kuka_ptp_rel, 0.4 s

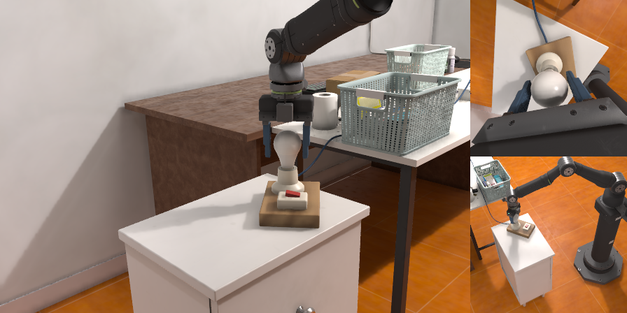R joints -74 65 47 0 68 37, 224 701 120, 0 1 -100, 59 -80 -1, 69. Camera -519 27 450, 63 71 -32, 74 -67 -4

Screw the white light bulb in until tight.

PTP_REL {A1 0.05, A2 0.07, A3 0.05, A4 0.19, A5 0.06, A6 -43.99}
